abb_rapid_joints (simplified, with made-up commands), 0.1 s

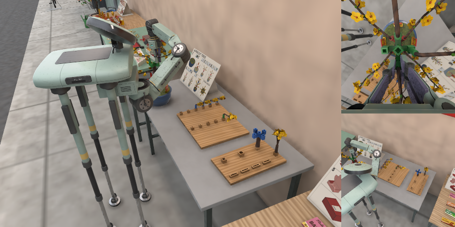R joints -27 120 -76 88 -59 107 -28, 337 462 341, 3 -7 -100, 51 86 -5, 11. Torso joints 600. Base. Camera 372 -1325 1070, 1 83 -56, 99 -7 -8
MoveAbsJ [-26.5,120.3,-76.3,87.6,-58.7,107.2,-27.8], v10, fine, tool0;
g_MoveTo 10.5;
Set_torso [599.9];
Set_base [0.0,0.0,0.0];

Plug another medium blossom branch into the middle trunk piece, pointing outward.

MoveAbsJ [-26.4,120.2,-76.4,87.9,-58.7,107.1,-27.7], v20, fine, tool0;
g_MoveTo 0.0;
Set_base [0.0,0.1,0.0];
